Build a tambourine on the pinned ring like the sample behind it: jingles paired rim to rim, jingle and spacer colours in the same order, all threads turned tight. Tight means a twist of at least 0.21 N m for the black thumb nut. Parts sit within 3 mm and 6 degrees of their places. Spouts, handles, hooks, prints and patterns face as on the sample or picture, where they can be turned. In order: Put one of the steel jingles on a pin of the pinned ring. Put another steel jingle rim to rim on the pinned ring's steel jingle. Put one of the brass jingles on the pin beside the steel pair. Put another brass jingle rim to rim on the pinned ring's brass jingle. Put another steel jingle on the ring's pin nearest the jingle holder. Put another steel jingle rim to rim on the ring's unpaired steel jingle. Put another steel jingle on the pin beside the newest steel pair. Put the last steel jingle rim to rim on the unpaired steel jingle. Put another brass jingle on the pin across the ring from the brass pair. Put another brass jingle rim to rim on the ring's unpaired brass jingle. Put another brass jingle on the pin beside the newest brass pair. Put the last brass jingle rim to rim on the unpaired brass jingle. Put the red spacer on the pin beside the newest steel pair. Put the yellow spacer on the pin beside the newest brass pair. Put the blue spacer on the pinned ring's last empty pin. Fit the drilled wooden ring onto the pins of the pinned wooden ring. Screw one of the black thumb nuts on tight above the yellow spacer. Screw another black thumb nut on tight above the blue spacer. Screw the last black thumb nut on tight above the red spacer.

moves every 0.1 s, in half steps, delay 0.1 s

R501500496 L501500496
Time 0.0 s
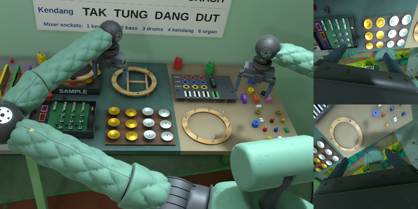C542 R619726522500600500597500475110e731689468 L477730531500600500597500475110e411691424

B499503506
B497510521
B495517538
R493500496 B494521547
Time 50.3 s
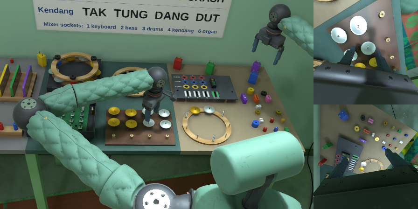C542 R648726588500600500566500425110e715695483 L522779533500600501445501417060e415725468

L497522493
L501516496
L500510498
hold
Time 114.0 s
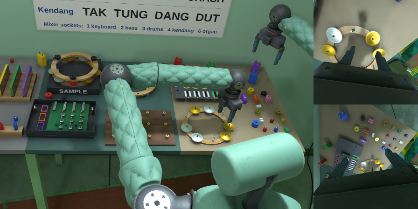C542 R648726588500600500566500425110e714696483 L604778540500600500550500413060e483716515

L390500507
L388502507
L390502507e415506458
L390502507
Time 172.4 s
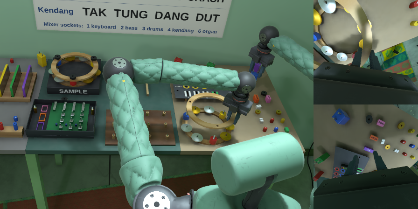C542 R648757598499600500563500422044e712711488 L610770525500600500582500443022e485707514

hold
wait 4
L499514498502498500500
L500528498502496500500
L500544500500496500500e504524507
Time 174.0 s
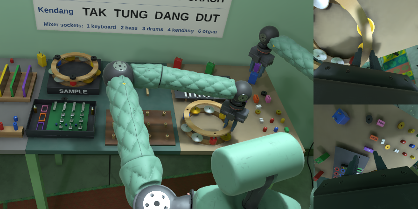C542 R648757598499600500563500422044e712711488 L610782525500600500584500446022e485712515

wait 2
L499506498
L499510498
L500512498
L500510498
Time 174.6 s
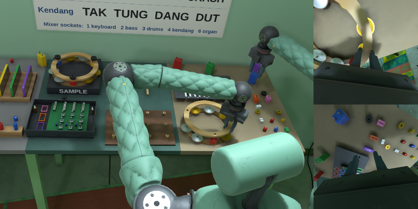C542 R648757598499600500563500422044e712711488 L610783525500600500584500446022e485713515

L499512498
L499512498
L498512500
L498510500
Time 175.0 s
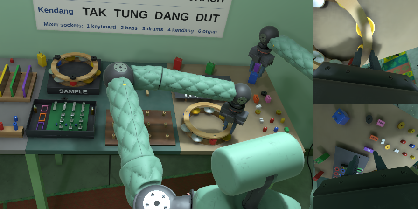C542 R648757598499600500563500422044e712711488 L610785525500600500584500446022e485714515

L499510498
L499508498500500500510
L499506498500500500508
hold
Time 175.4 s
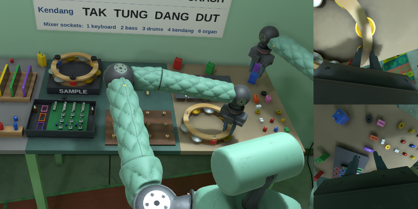C542 R648757598499600500563500422044e712711488 L610787525500600500584500446024e485716516

hold
hold
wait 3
R510502502500494498497 L499482498
R523506505500484498497 L498466500500500500489
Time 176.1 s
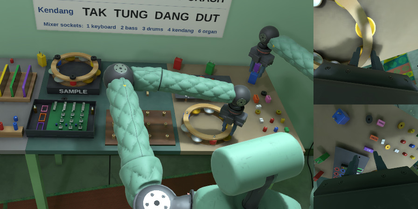C542 R648757598499600500563500422044e712711488 L610787525500600500584500446030e485716516

R537510509500474500500 L496458501
R543514510500468500500 L491462504502504499500
R548516513500466500500 L470474516503512497500e470492489
R548514513500466500500 L444492528505520495500e440508482
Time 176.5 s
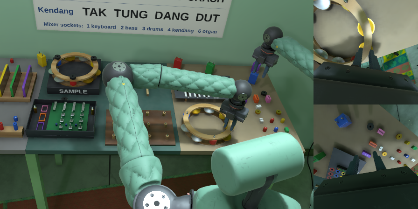C542 R655759601500600500575500434041e713713488 L609780526500600501583500445019e484712515

R548514513500464500500 L420500543506528491500e416518472
R546518515502464500500 L409502549509534490500
R546530513502466499500 L401500555509536490500
R540544511500472498500 L401502553509538490500
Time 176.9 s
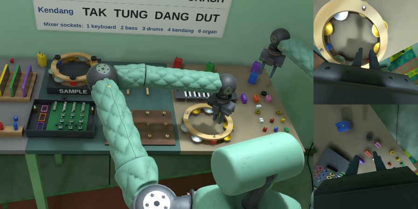C542 R665763604499600500589501455041e716715487 L595778534506600504571499430019e468714509

R525566508500482500500 L406500552509536490500e416528456
R514586503500490500500 L407500548508534492500e422524455
R504582499 L425500540508528494500e441520464
R500570498 L442504530508522494500e457518472
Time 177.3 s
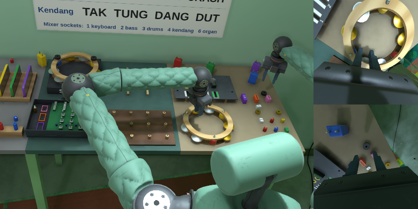C542 R672776606500600500595500469041e717722487 L575778545515599507551499414019e448720499

R500546498 L465512519505514497500
R501530496 L482522508502506499500
R500512498 L496526501500502500500
R500506498 L500524498
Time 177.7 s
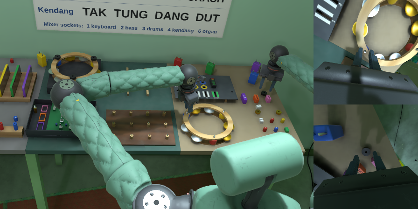C542 R672786606500600500595500469041e718727487 L566781550519598509540500409019e440723494

R500502498 L500514498
L500506498
hold
hold
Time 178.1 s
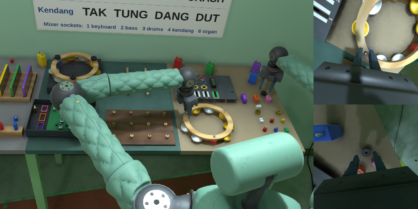C542 R672787606500600500595500469041e718727487 L566784550519598508540500409019e440724494

hold
hold
L502500499
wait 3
R500506498500510500500
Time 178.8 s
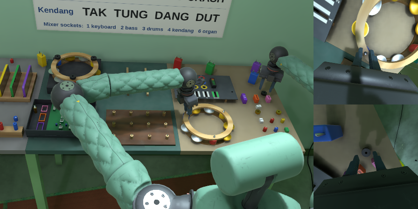C542 R672787606500600500595500469041e718727487 L566784550519598508540500409019e441724494

R500514498500522500500
R502522499500532500500e486512509
R502526499500532500500e486512509
R502528499500522500500e486516509
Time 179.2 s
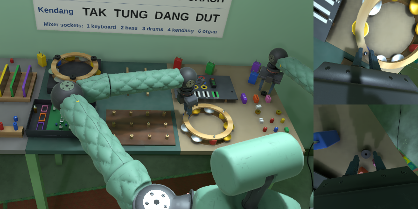C542 R672790606500600500589500454041e717728487 L566784550519598508540500409019e441724494

R500526498e483518512
R500518498500502500500e483514512
L500500498
R500498498
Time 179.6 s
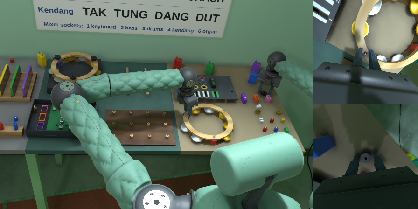C542 R672795606500600500585500448041e717730488 L566784550519598508540500409019e441724494

R500498498502500500481
R500500498
R500502498500500500500
hold
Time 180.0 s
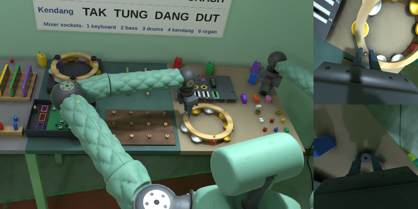C542 R672795606500600501585500448029e718730487 L566784550519598508540500409019e441724494

hold
hold
R500484498500500500490
R500462498
R499428498
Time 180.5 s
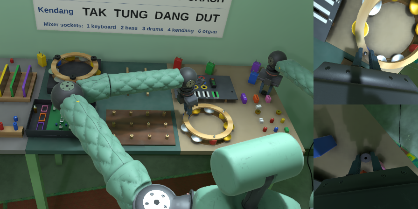C542 R672793606500600500585500448029e717729487 L566784550519598508540500409019e441724494

R499406496
R499394496
R496396493500498500500
R480418481500492500500
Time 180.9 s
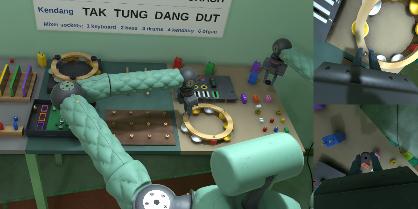C542 R672773606500600500585500448029e717722487 L566784550519598508540500409019e441724494

R461446466500484500500
R440476449500476500500
R423490435500470500500e505494497
R412500426498468500500e503494497
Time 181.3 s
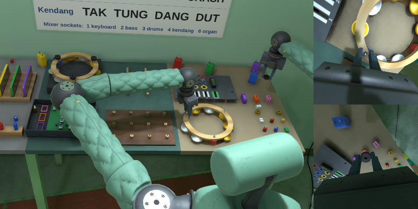C542 R662764598500600501592500460029e719716485 L566784550519598508540500409019e441724494

R410500428498466501500
R410502428500466502500
R408502425500466500500
R410500426500466500500
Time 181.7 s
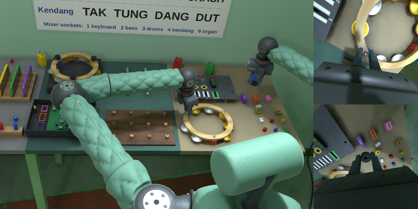C542 R644763583500600501599500483029e721714483 L566784550519598508540500409019e441724494

R410500426498466501500
R412502426498466501500e478498515
R412502426500466500500
R415502431500468500500
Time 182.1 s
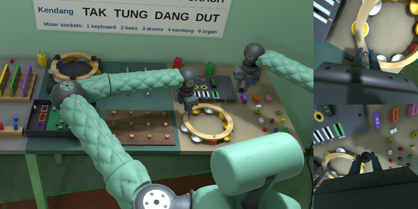C542 R625763568500600500600500508029e720714484 L566784550519598508540500409019e441724494

R424506437500472500500
R445520452500480502500
R466536470500486502500
R485538484
